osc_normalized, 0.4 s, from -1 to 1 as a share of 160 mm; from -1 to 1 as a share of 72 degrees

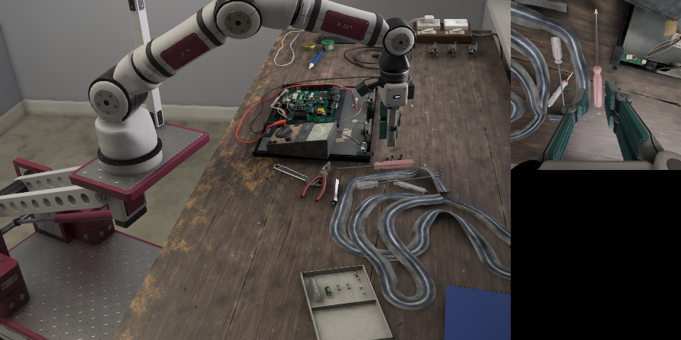R 939 263 96, -1 -1 -100, -52 86 0, 28. Camera 1353 -967 795, -47 71 -52, 86 51 -7

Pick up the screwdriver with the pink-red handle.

[0.029, 0.061, -0.089, 0.002, -0.004, 0.015, 0.54]
